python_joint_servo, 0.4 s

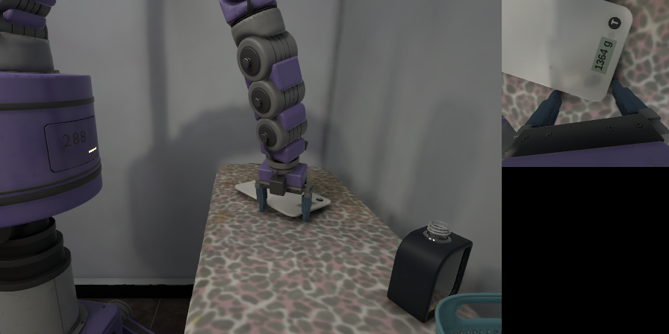R joints -5 25 4 21 40 8 68, 586 96 751, 9 30 -95, 96 -29 0, 94. Torso joints 129. Camera 567 -549 1044, -10 95 -29, 99 11 5
arm.servo_j([-0.092, 0.429, 0.067, 0.359, 0.701, 0.142, 1.182])
arm.gripper.move(0.094)
torso.move(0.129)

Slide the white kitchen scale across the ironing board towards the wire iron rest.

arm.servo_j([-0.191, 0.435, 0.029, 0.349, 0.770, 0.137, 1.294])
